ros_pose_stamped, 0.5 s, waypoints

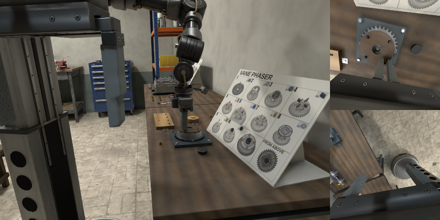R 349 -451 296, 0 0 -100, -100 -9 0, 110. L 415 126 70, 0 0 -100, 27 -96 0, 9. Base. Camera 493 -627 352, -19 94 -27, 98 19 -3
right_pose: {position: {x: 0.3486, y: -0.4513, z: 0.2960}, orientation: {x: 0.737, y: -0.675, z: -0.002, w: 0.000}}
right_gripper: {position: 0.1100}
left_pose: {position: {x: 0.4145, y: 0.1261, z: 0.0698}, orientation: {x: 0.990, y: 0.138, z: -0.001, w: 0.000}}
left_gripper: {position: 0.0090}
base: {forward: 0.0000, left: 0.0000, turn_left: 0.000}

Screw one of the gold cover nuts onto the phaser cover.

right_pose: {position: {x: 0.3495, y: -0.4508, z: 0.2962}, orientation: {x: 0.738, y: -0.675, z: -0.002, w: 0.000}}
left_pose: {position: {x: 0.4155, y: 0.1260, z: 0.0683}, orientation: {x: 0.928, y: -0.372, z: -0.001, w: -0.001}}
left_gripper: {position: 0.0042}
base: {forward: 0.0002, left: 0.0000, turn_left: -0.001}
